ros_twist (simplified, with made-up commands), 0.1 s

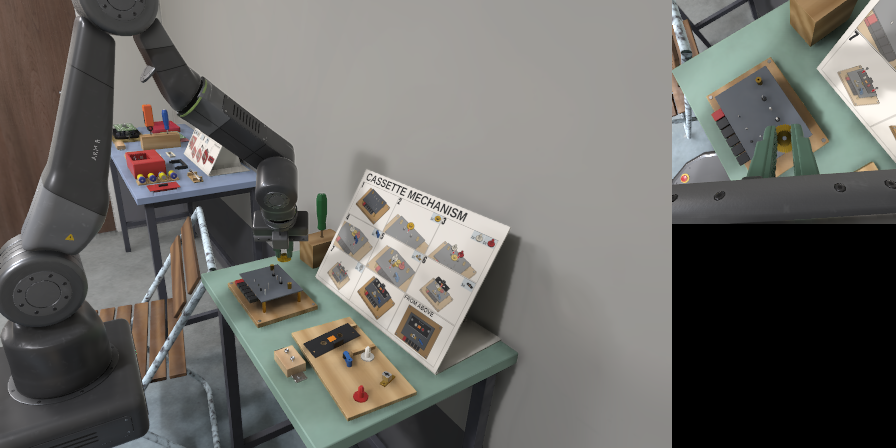R 501 90 148, 23 46 -86, 90 -44 0, 14. Camera 165 -759 607, 44 81 -40, 88 -47 2

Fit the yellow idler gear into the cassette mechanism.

twist: {linear: {x: 0.007, y: 0.155, z: -0.112}, angular: {x: 0.02, y: -0.01, z: 0.49}}
gripper: {position: 0.009}
